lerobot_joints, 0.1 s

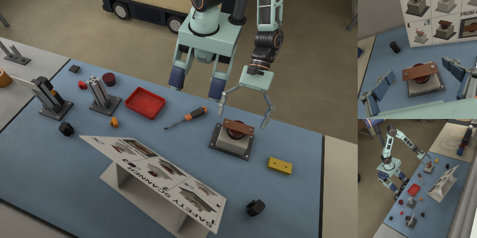R joints -58 23 -10 128 -101 33 -37, 486 285 949, 77 1 -64, 0 -100 0, 134. Torso joints 324. Base. Camera 922 234 1573, -49 -20 -84, -37 93 0
{"j1.pos": -58.2, "j2.pos": 23.1, "j3.pos": -9.8, "j4.pos": 127.8, "j5.pos": -101.3, "j6.pos": 32.8, "j7.pos": -37.2, "grip.pos": 97, "t1.pos": 323.5, "forward.pos": 0.0, "left.pos": 0.0, "turn_left.pos": 0.0}

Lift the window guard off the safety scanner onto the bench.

{"j1.pos": -57.4, "j2.pos": 25.3, "j3.pos": -9.6, "j4.pos": 127.8, "j5.pos": -105.3, "j6.pos": 32.7, "j7.pos": -33.2, "grip.pos": 97, "t1.pos": 323.5, "forward.pos": 0.1, "left.pos": 0.0, "turn_left.pos": 0.0}
